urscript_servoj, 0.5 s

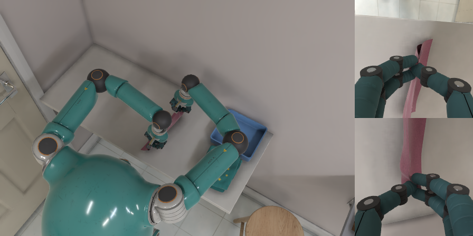R joints 102 50 -67 89 93 -82 -21, 552 -61 897, 3 21 -98, 14 97 22, 0, tips 0 -5 142, 12 5 144, -12 3 144. L joints 116 27 -77 108 96 -98 9, 351 -34 898, 2 20 -98, 12 97 20, 0, tips 0 5 142, 12 -3 144, -12 -4 145. Torso joints 413. Base. Camera -254 -399 2280, 47 20 -86, 40 -92 1
servoj([1.7741, 0.8643, -1.1705, 1.5504, 1.6236, -1.4230, -0.3641]) # right
rq_move(255) # right
set_thumb([0.000, -0.005, 0.142]) # right
set_index([0.012, 0.005, 0.144]) # right
set_middle([-0.012, 0.003, 0.144]) # right
servoj([2.0221, 0.4635, -1.3477, 1.8763, 1.6721, -1.7027, 0.1490]) # left
rq_move(255) # left
set_thumb([0.000, 0.005, 0.142]) # left
set_index([0.012, -0.003, 0.144]) # left
set_middle([-0.012, -0.004, 0.145]) # left
set_torso([0.413])
set_base([0.000, 0.000, 0.0000])

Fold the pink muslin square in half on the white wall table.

servoj([1.9191, 0.7751, -1.2277, 1.4662, 1.6512, -1.5802, -0.2284]) # right
set_thumb([0.000, 0.019, 0.126]) # right
set_index([0.012, -0.015, 0.134]) # right
set_middle([-0.012, -0.014, 0.134]) # right
servoj([1.9969, 0.6627, -1.2335, 2.0542, 1.7125, -1.6414, 0.0579]) # left
set_thumb([0.000, -0.019, 0.126]) # left
set_index([0.012, 0.015, 0.134]) # left
set_middle([-0.012, 0.018, 0.132]) # left
set_torso([0.414])
